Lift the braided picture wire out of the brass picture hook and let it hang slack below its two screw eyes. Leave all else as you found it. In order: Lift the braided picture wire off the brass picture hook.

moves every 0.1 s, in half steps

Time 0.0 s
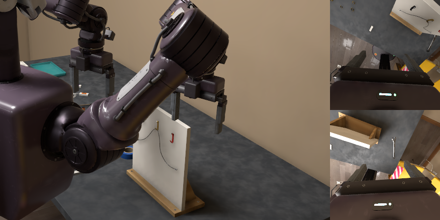C524 R524631524500600500584500446110e513556449 L455632565500600500584500446110e376547560

R496498499 L496500499500500500460
L503504497497500492460
L511508494490498477460
L516512491487496469460
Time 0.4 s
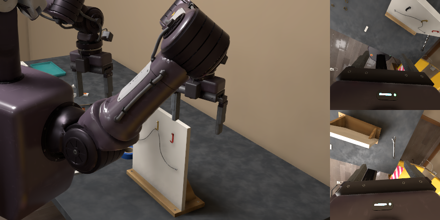C524 R525631524500600500584500446110e513556449 L458633564511599495584488447085e372549564

L518512492485494466460
L521512491487494467460
L521512489488494465460
L522514487490492466472
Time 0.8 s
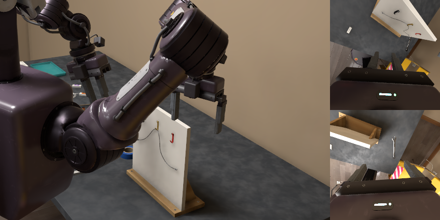C524 R524631524500600500584500446110e513556448 L463636563536592487580462453029e361558576

L521514489489490468500
L523512492491488468500
L523514492492486467500
L523514492494486467500
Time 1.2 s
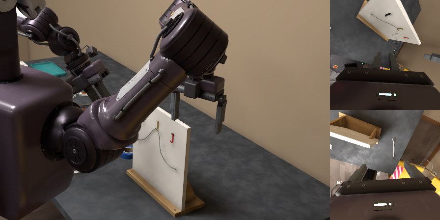C524 R524631524500600500584500446110e513556448 L467639561556582486573443462022e354567582

L524516492495484468500
L526516493497482469500e500524517
L526516493499480470500
L526518493503480471500
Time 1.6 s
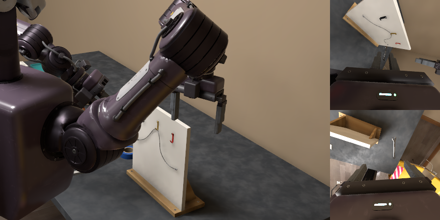C524 R524631524500600500584500446110e513556449 L474643560577564494561425474022e353573587

L526520493507478472500
L526520495512476475500
L525520497516476476500
L525520497520478478500
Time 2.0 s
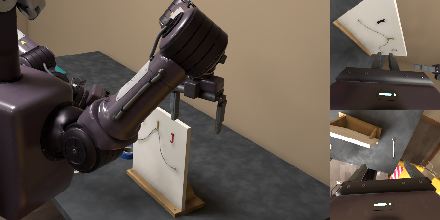C524 R524631524500600500584500446110e513556449 L480648559587548514550417476022e366574590

L523520496523478481500
L520520497526478484500
L519518497527482487500e623544504
L519512497526486489500e601602527
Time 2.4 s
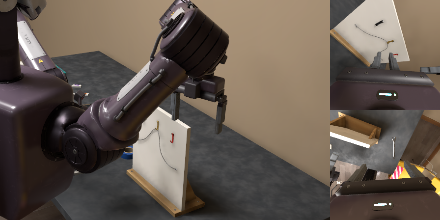C524 R525631524500600500584500446110e513556449 L485653558588534534545417467022e392578591

L514508497523488490500e571648537
L512508498523490492500e546672531
L511508500526490493500e527672513
L511512500530488495500e519638497
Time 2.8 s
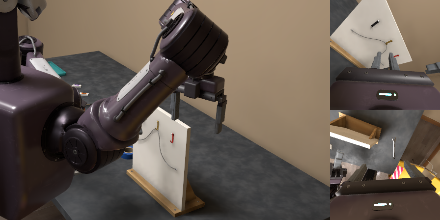C524 R524631524500600500584500446110e512556449 L489655558587523544543421457022e403613597

L512514496535488494500e526580484
L513512494536490495500e536530480
L511510494536494497500e540506479
L510510496536496497500e541502478
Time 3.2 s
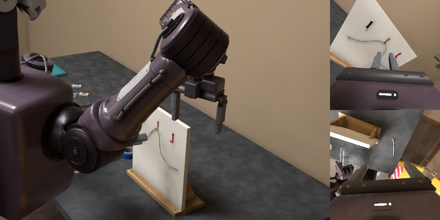C524 R524631524500600500584500446110e513556448 L492658557584508554544433441022e409625593

L507508498527496498500e531502482
L501502498513498499500
hold
hold
hold
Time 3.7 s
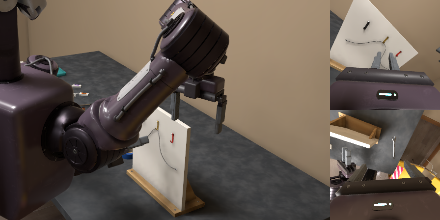C524 R524631524500600500584500446110e513556449 L493659556583500556544440433022e413626591

hold
hold
L496498500
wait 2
L496498499
hold
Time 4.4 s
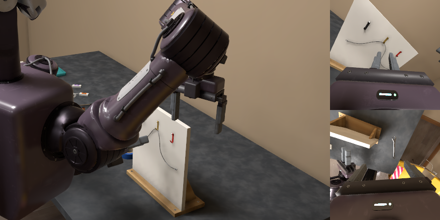C524 R524631524500600500584500446110e513556448 L493659556583500556545440433022e413626591

L500498500
L517496511
L533496520
L536496523
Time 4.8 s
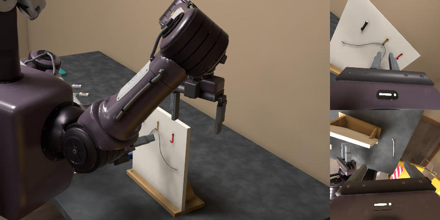C524 R524631524500600500584500446110e513556448 L498659559583500556544440433022e415621590

L532498521
L524498516498500499500
L515498510
L508498507
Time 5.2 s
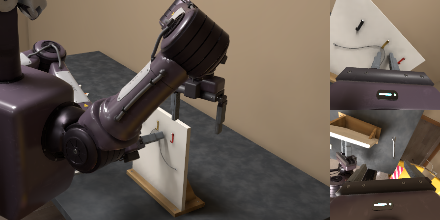C524 R524631524500600500584500446110e513556449 L503658563583500556544440434022e420613587

L503498503
hold
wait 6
L496498499500500500478
hold
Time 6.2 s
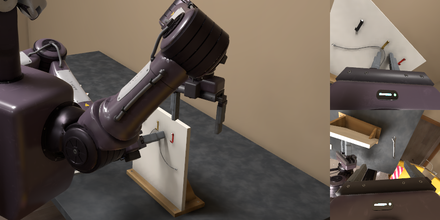C524 R524631524500600500584500446110e513556448 L504658563583500556544440434022e421612586

hold
hold
hold
hold
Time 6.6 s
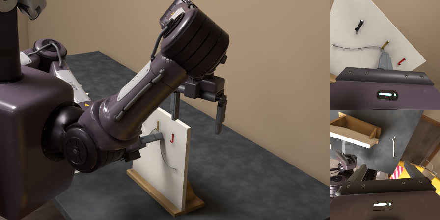C524 R524631524500600500584500446110e513556448 L504658563583500556544440434000e421612586

hold
hold
L496496499495500496500
L496490499485500490500
L494484500476500484500
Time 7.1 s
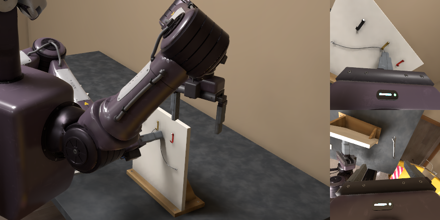C524 R524631524500600500584500446110e513556448 L504657563583500556541433439000e420612587

L492484499473500481500
L491486496476500484500
L489488496483500489500
L485494494490500494500
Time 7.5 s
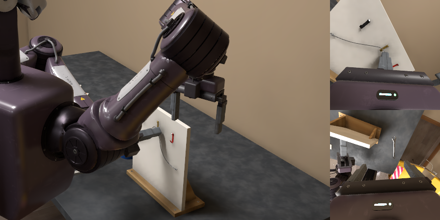C524 R524631524500600500584500446110e513556448 L502655563583500556534420450000e418611588

L481498495
L477504493
L474510490
L478512491501500498500
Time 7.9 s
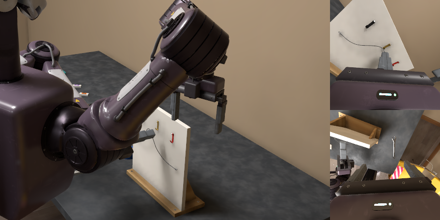C524 R524631524500600500584500446110e513556448 L498656562583501556533419451000e415615590

hold
hold
hold
hold
L487518490490500504500
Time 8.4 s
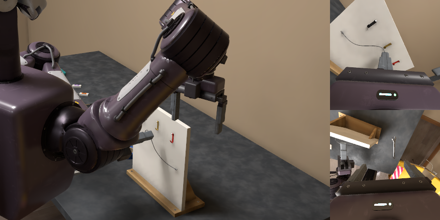C524 R524631524500600500584500446110e513556448 L497657561583500556533419451000e415616590

L476538484478500506500
L476554484472498506500
L482566486471498508500
L492574493468496509500
